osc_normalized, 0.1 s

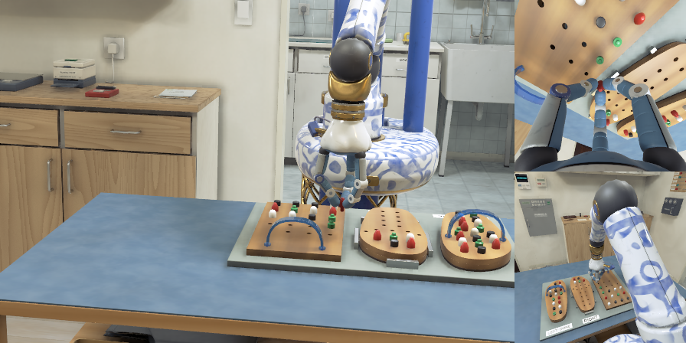R 549 -4 885, 1 0 -100, -24 97 0, 9, tips 0 -13 146, 11 7 146, -10 6 146. Base. Camera 1938 19 1269, -96 -13 -24, -14 99 3

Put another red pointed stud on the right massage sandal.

[0.035, 0.131, -0.003, -0.009, -0.009, 0.037, 1.00, 0.000, 0.000, 0.000, 0.000, 0.000, 0.000, 0.000, 0.000, 0.000, 0.000, 0.000, 0.000]
